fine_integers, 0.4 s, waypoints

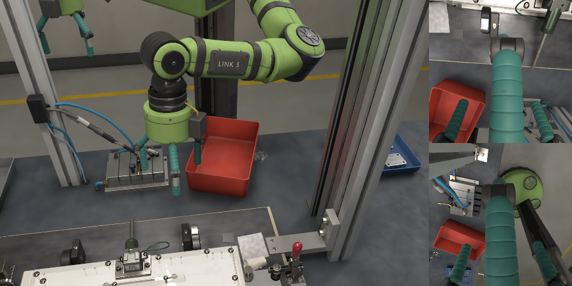R 414 2 249, 0 0 -100, 0 -100 0, 102. L 507 371 144, 13 9 -99, 97 -21 11, 102. Camera 876 752 671, -60 -46 -65, -60 80 -1
41350,173,24870,31405,-4,11,10194,50740,37103,14398,24250,19650,2444,10200

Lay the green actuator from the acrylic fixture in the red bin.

41321,160,24846,31411,-1,-8,10197,55538,31959,15878,22553,21550,4582,10200
